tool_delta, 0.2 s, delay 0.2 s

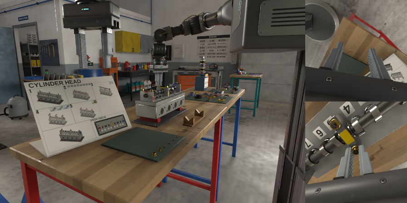R 37 153 1230, -1 100 0, -81 0 -58, 12. L -130 8 453, 0 100 -1, -97 0 23, 48. Base. Camera 343, 0 21 98, 100 0 0

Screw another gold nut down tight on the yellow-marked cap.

R500500500500500498510 L500500500
